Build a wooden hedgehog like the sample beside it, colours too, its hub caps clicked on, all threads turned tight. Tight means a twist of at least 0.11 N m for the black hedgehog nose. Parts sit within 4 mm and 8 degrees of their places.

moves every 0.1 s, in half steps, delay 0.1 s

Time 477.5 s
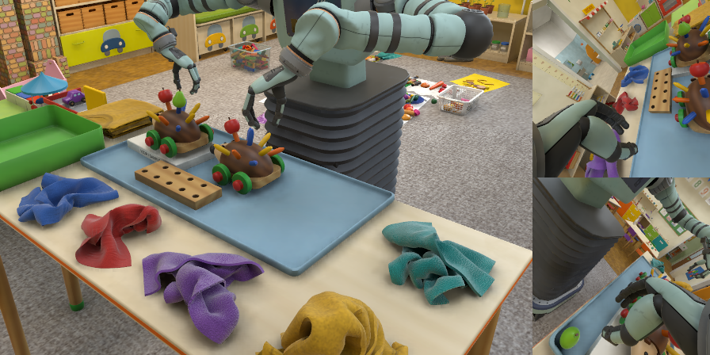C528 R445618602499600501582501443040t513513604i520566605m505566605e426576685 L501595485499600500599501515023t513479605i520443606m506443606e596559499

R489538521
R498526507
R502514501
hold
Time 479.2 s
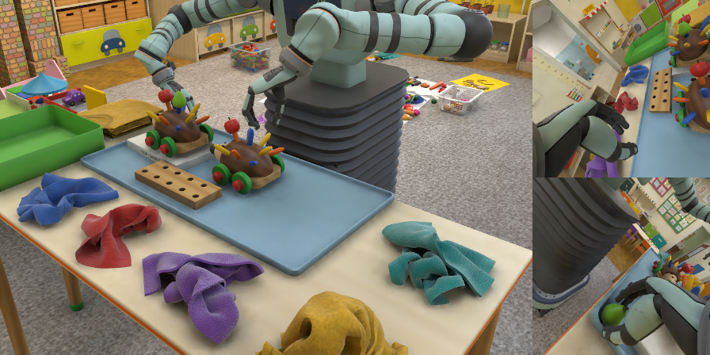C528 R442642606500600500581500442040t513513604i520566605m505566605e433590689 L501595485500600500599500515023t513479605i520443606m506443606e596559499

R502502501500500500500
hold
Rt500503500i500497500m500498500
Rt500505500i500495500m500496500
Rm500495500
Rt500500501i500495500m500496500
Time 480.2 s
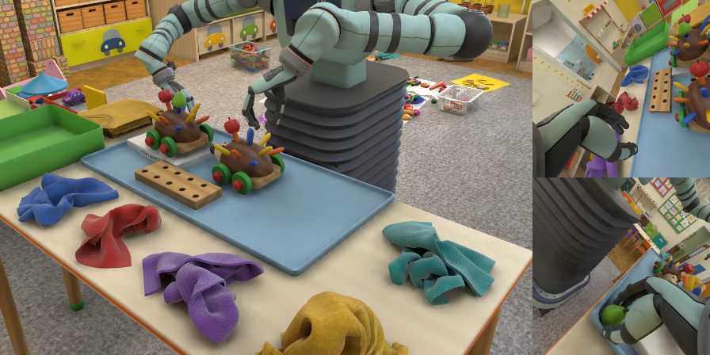C528 R442642606500600500582500442032t513513604i520558605m505559605e433590688 L501595485499600500599500515023t513479605i520443606m506443606e596559499

Ri500498499
hold
Ri500499500
hold
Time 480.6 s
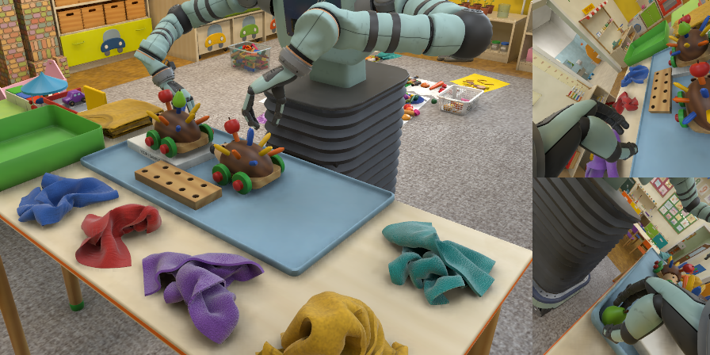C528 R441642607500600500582500442029t513515604i520556605m505557604e433590688 L501595485500600500599500515023t513479605i520443606m506443606e596559499

hold
R504494499
R505486497
R509468487t501507499i500498500m500498500
R515452478501498502500
R524434467503496503500t500503500i500498500m500498500
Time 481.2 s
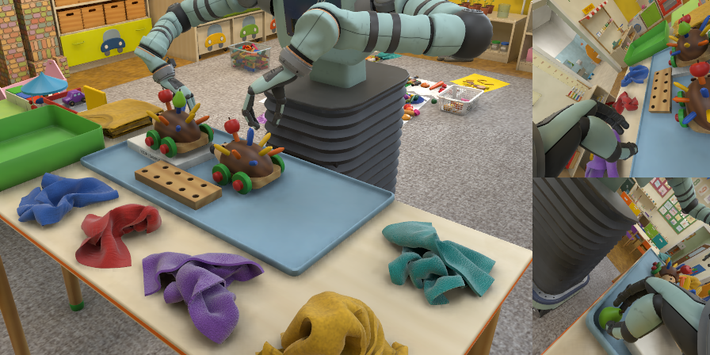C528 R442639605500600500582500442022t513522604i520555605m505557604e432588688 L501595485500600500599500515023t513479605i520443606m506443606e596559499

R533422454505496503500t500498501i500502501m500501501
R539414442505496503500t500499501i500501501m500501501
R543410435503496503500t500498501i500502501
R536430449503496503500i500501500
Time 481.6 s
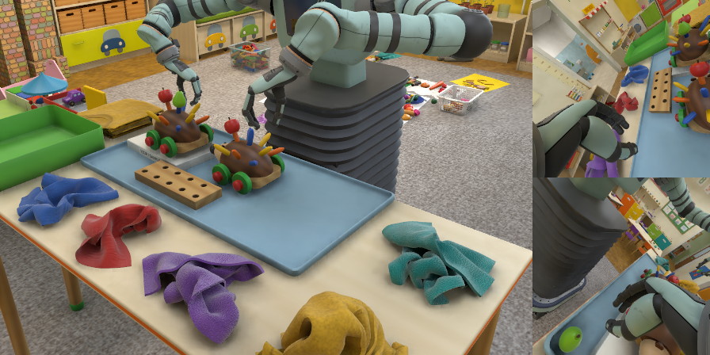C528 R449622595497600503583505445021t513522604i520556605m505556605e425581677 L501595485500600500599500515023t513479605i520443606m506443606e596559499

R519470477
hold
R499502504498500499500
hold
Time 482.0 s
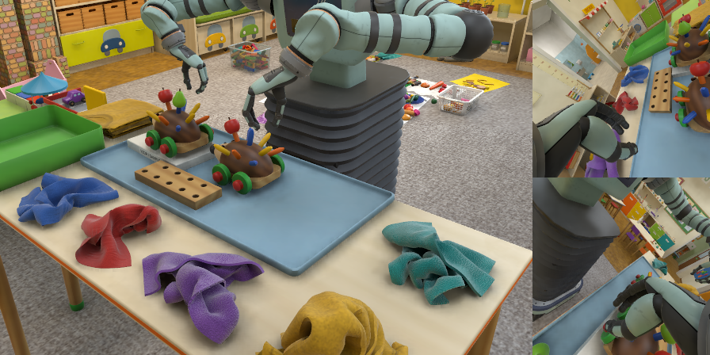C528 R453613588495600505584507446022t513521605i520556605m505556605e421578667 L501595485499600500599501515023t513479605i520443606m506443606e596559499

hold
hold
hold
hold
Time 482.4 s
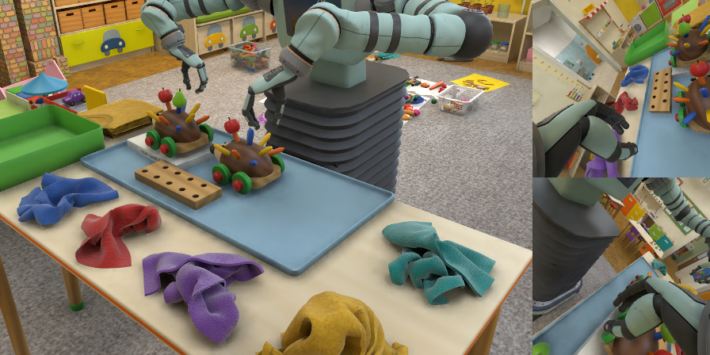C528 R453613588496600504584506446022t513521605i520556605m505556605e421578668 L501595485500600500599500515023t513479605i520443606m506443606e596559499

R496502509t500497500i500504500m500504500
R489506521499502498500t500491500i500510500m500510500
R479514537497504497500i500509500
R472522551495504497500
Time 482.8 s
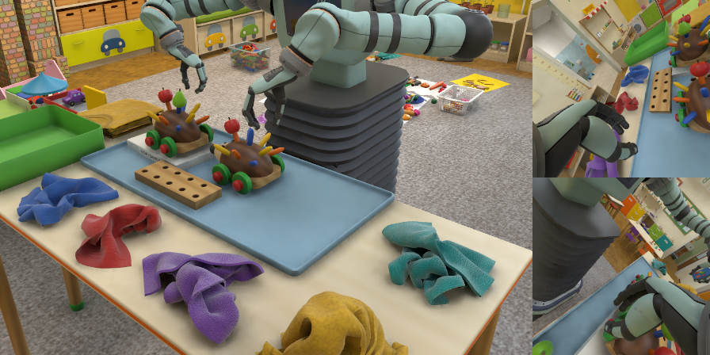C528 R452613590496600504584505446029t513519605i520560605m505560605e422578670 L501595485499600500599501515023t513479605i520443606m506443606e596559499

R466534559497504497500
R463542557497504497500
R473544546497504497500
R483542531
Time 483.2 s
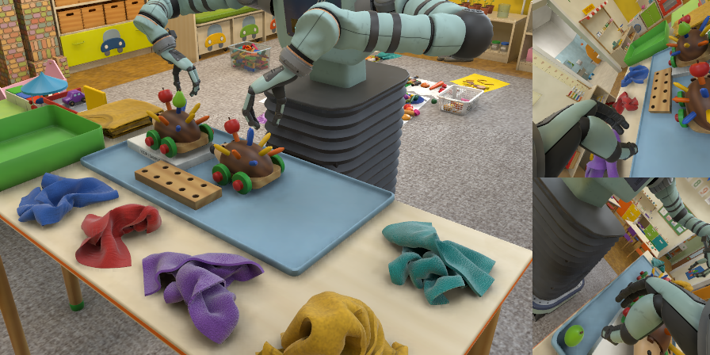C528 R444620602499600501582501443041t513513605i520566605m505566605e427576685 L501595485499600500599501515023t513479605i520443606m506443606e596559499

R491532515
R499522504
R502512501
hold
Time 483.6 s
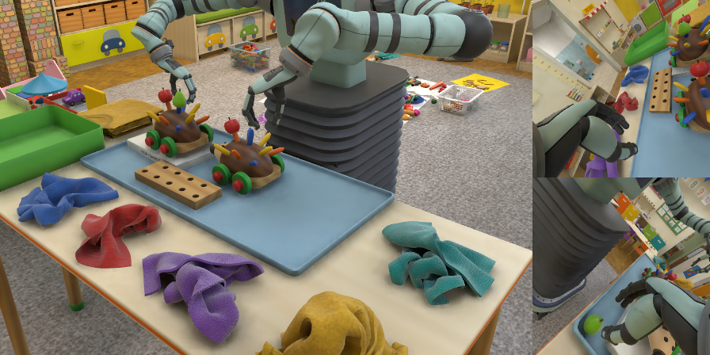C528 R442627606500600500582500442041t513513605i520566605m505566605e429578689 L501595485500600500599500515023t513479605i520443606m506443606e596559499

hold
hold
hold
R502512499
R502524499
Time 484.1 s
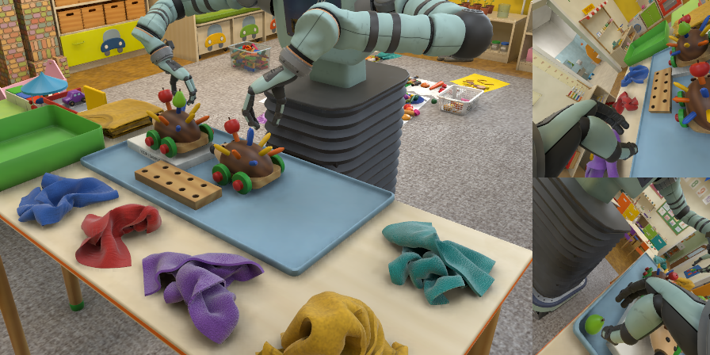C528 R442627606500600500582500442041t513513605i520566605m505566605e429578689 L501595485500600500599500515023t513479605i520443606m506443606e596559499

R501540502
R501552502
R502552499498500501500
R502546499
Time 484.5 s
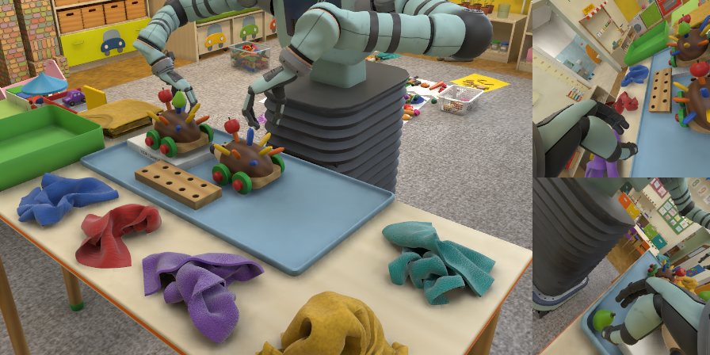C528 R442636606500600500582500442041t513513605i520566605m505566605e430584688 L501595485500600500599500515023t513479605i520443606m506443606e596559499

R502534501
R501522502
hold
hold
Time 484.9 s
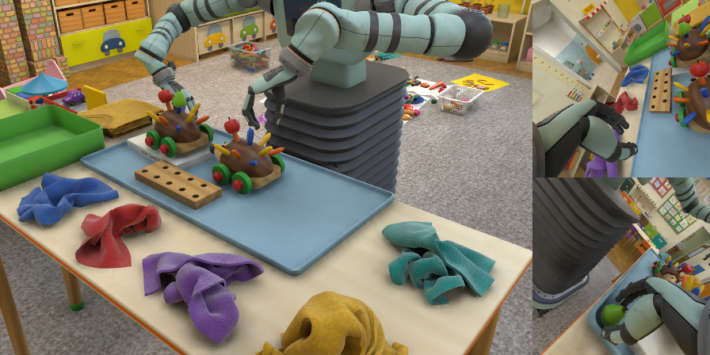C528 R442642606500600500582500442041t513513604i520566605m505566605e432588688 L501595485499600500599501515023t513479605i520443606m506443606e596559499

hold
Rt500503500i500497500m500498500
Rt499505500i500495500m500492500
Ri500495500m500495500
Rt499505500i500495500m500495500
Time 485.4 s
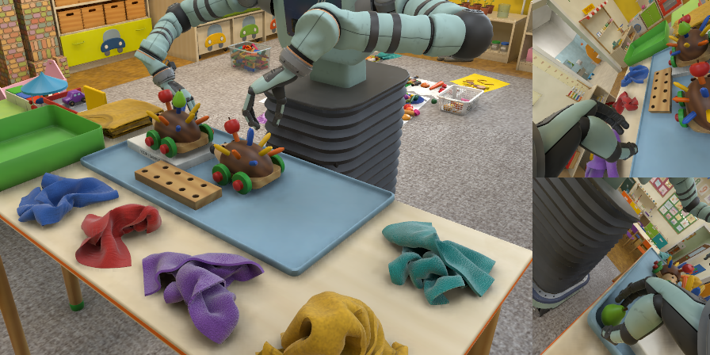C528 R442642606500600500582500442038t513513605i520564605m505564605e432588688 L501595485499600500599501515023t513479605i520443606m506443606e596559499

Ri500495500m500496500
Rt500505500i500496500
Rt500503500i500499500m500499500
Rt500508499i500497499m500498499
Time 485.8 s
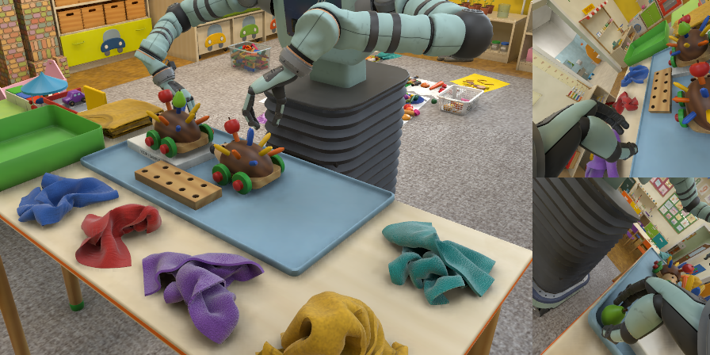C528 R442642606499600500582501442031t513514605i520558605m505558605e432588688 L501595485499600500599501515023t513479605i520443606m506443606e596559499

Rt500510498i500497499m500498499
hold
Rt500508499i500498500m500498500
Ri499497500
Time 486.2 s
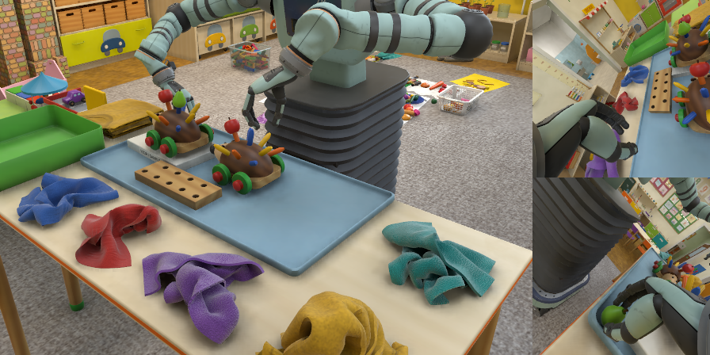C528 R442642606499600500582500442026t513518604i520556605m505556604e432588688 L501595485500600500599500515023t513479605i520443606m506443606e596559499

hold
R504498499m500497499
R503488497t500507499i500496499
R508470490500500500500
R516452481501498502500
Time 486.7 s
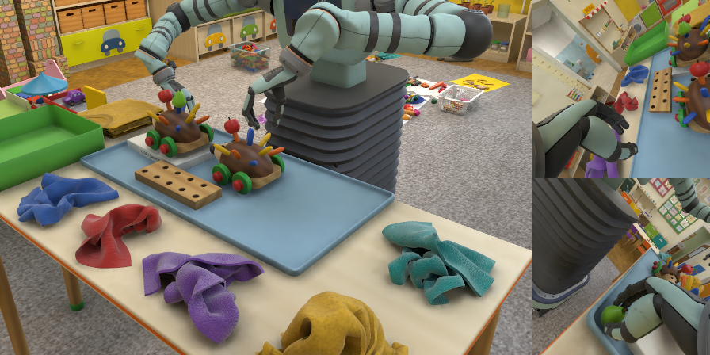C528 R442641605500600500582500442025t513518604i520556605m505556605e432588687 L501595485500600500599500515023t513479605i520443606m506443606e596559499

R526434466503498503500
R533420452503498503500t500500501i500504501m500503502
R539412442503496503500m500503501e467478430
R543408437505494503500e466478416
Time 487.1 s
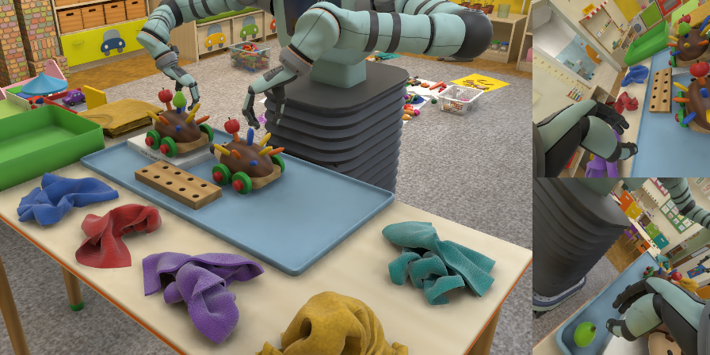C528 R447627598497600502582503443017t513524604i520553605m505554604e426582681 L501595485500600500599500515023t513479605i520443606m506443606e596559499

R545412435505494503500m500501500
R546418432503496503500
R530450457
R511484487500498500500
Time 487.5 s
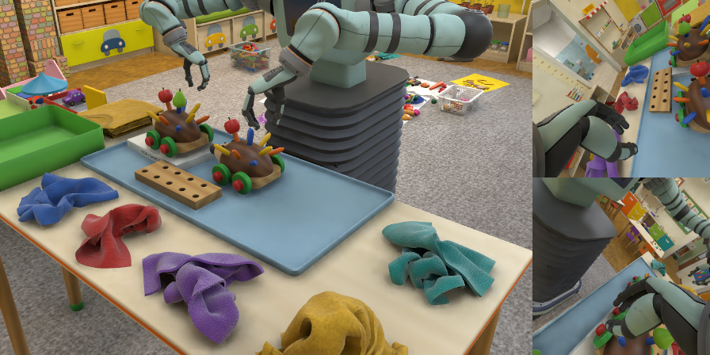C528 R456607583494600505584508447022t513522605i520556605m505557605e420576660 L501595485500600500599500515023t513479605i520443606m506443606e596559499

hold
hold
hold
hold
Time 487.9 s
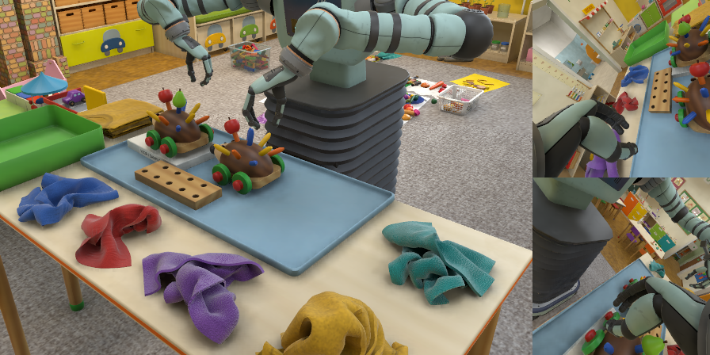C528 R457605581494600505585508448022t513522605i520557605m505557605e419575657 L501595485499600500599501515023t513479605i520443606m506443606e596559499

hold
hold
R495506512t500496500i500504500m500504500
R486512524498502499500t500491500i500509500m500509500
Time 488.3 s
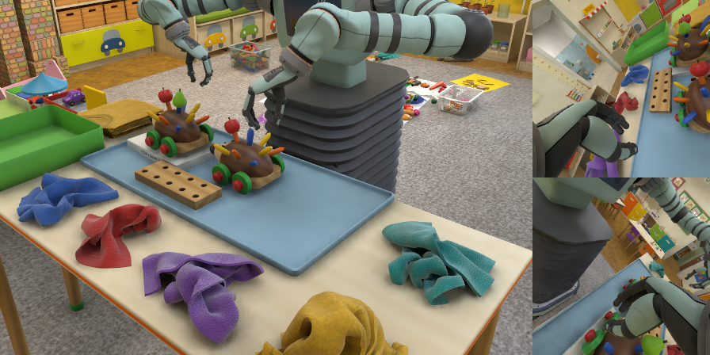C528 R457605581494600505585508447022t513522605i520557605m505557605e419576657 L501595485499600500599501515023t513479605i520443606m506443606e596559499

R470524545497504497500i500508500m500508500
R457538563497504495500
R449554575495506495500
R448564578495506495500
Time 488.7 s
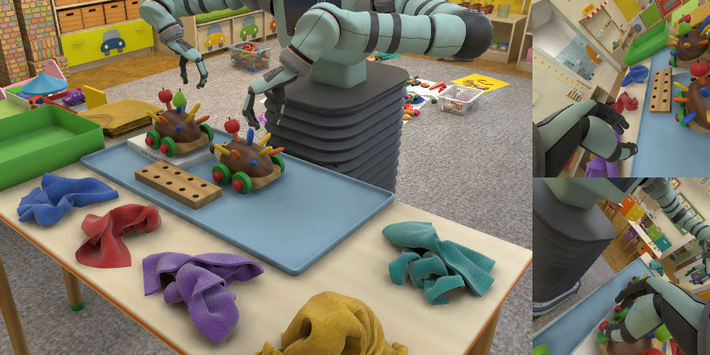C528 R451610590497600503584504446038t513514605i520565606m505565605e421576670 L501595485499600500599501515023t513479605i520443606m506443606e596559499

R458564563497504497500
R472558543499504498500
R485544522
R498528507
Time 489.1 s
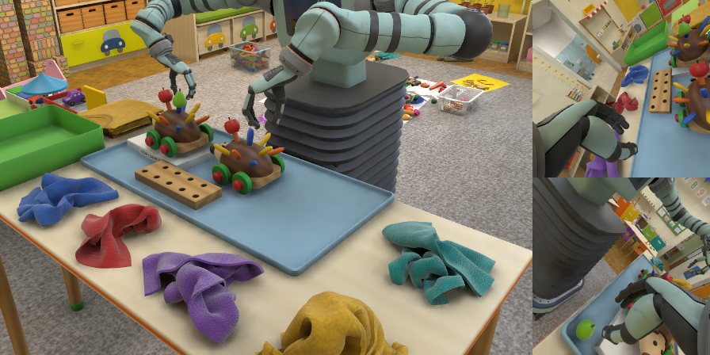C528 R442623603500600500582500442039t513513605i520565606m505565605e428577687 L501595485499600500599501515023t513479605i520443606m506443606e596559499

R502516501
hold
hold
hold
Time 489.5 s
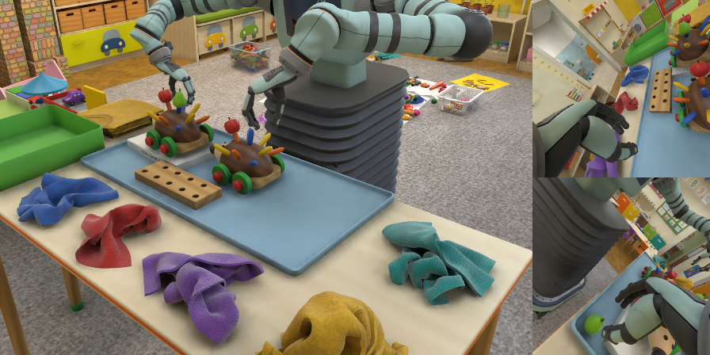C528 R441627604500600500581500442039t513513605i520565606m505565605e428579687 L501595485500600500599500515023t513479605i520443606m506443606e596559499

hold
R500514500
R500530500498500501500
R502542501
R502548501
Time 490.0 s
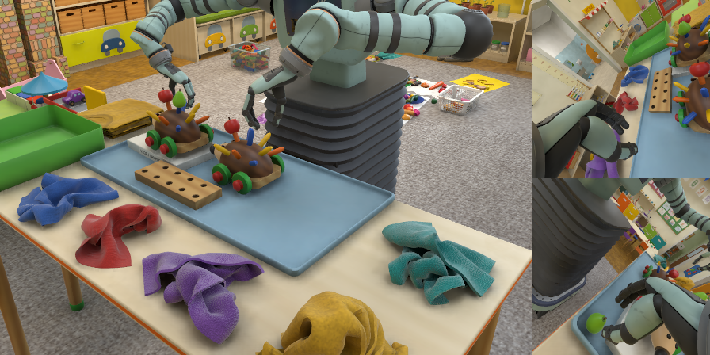C528 R441630604500600500582500442039t513513605i520565606m505565605e429581687 L501595485500600500599500515023t513479605i520443606m506443606e596559499

R500544500e509534496
R500536500
R502530501
R502524501
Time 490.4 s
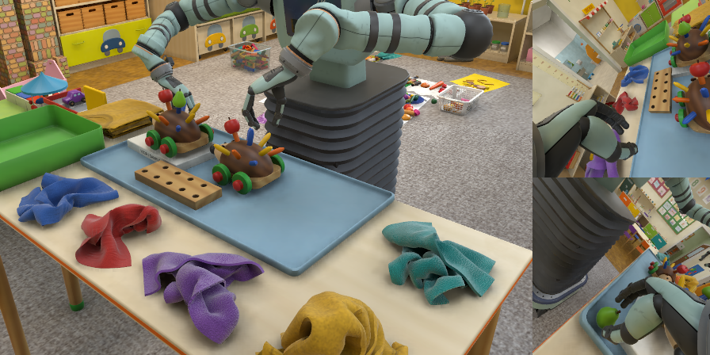C528 R441639604500600500581500442039t513513605i520565606m505565605e431588687 L501595485500600500599500515023t513479605i520443606m506443606e596559499

R504514499
R506506498
R507504496
R509504496t500502500
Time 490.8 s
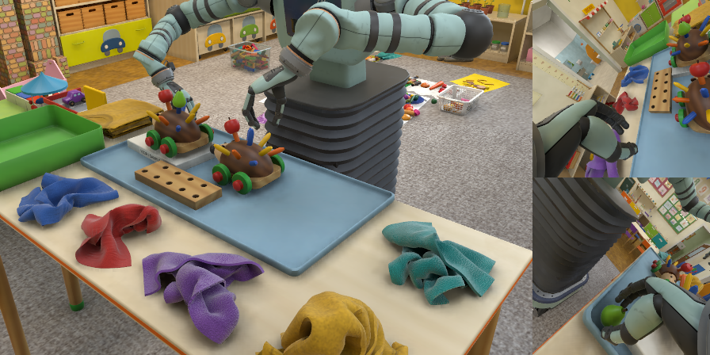C528 R442642604500600500582500442041t513512605i520565606m505565605e432590686 L501595485499600500599501515023t513479605i520443606m506443606e596559499

R511504495
R511504493t500504500
R511504493
R509502496t500501500
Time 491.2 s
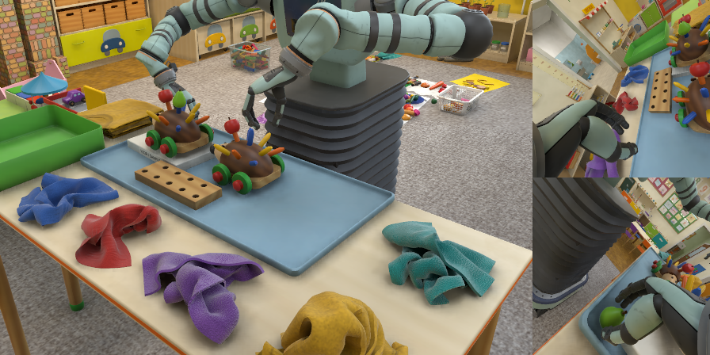C528 R443642602500600500581500442040t513513605i520565606m505565605e432591685 L501595485500600500599500515023t513479605i520443606m506443606e596559499

R506504498
R502508501
R501510502
R501508502
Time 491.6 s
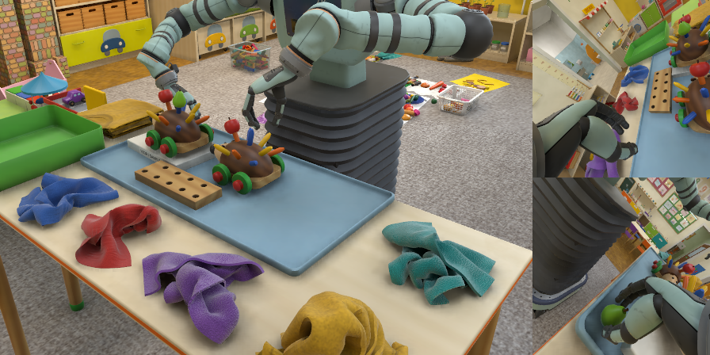C528 R444643602500600500581500442039t513514605i520565606m505565605e432592685 L501595485499600500599501515023t513479605i520443606m506443606e596559499

hold
hold
R501502502
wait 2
Rt500503500i500497500m500497500
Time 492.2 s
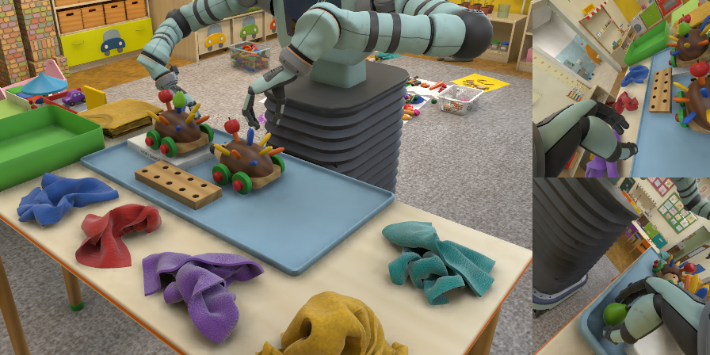C528 R444644602500600500581500442039t513514605i520565606m505565605e432592685 L501595485500600500599500515023t513479605i520443606m506443606e596559499

Rt500505500i500495500m500495500
Rt500505500i500495500
Rt500505500i500494500m500495500
Rt500501500i500497500m500498500
Rt500504499
